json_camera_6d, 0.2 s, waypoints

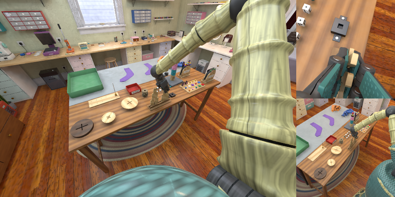R 154 -75 865, 42 48 77, 51 58 -64, 5. Base. Camera 667, 0 -74 -67
{"arm": {"position": [0.154, -0.075, 0.865], "rotation": [0.751, -0.660, 0.002, 0.510, 0.579, -0.637], "gripper": 0.005}, "base": [0.000, 0.000, 0.000]}

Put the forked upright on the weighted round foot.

{"arm": {"position": [0.154, -0.077, 0.862], "rotation": [0.751, -0.660, 0.001, 0.510, 0.579, -0.637], "gripper": 0.000}, "base": [0.000, 0.000, 0.000]}
